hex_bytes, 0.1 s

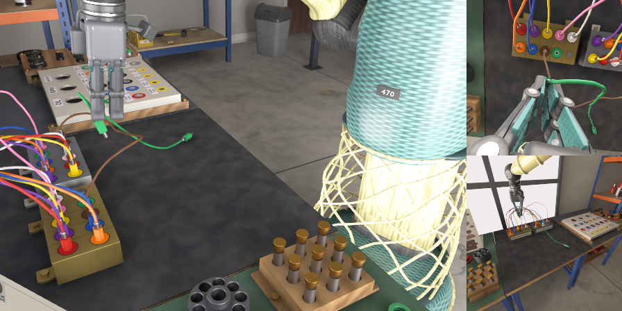R -210 283 633, -11 99 -4, -34 0 94, 8. Base. Camera 531, 0 51 86, 100 0 0

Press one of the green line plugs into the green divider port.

84D83C81781E87B74DFFF800800800
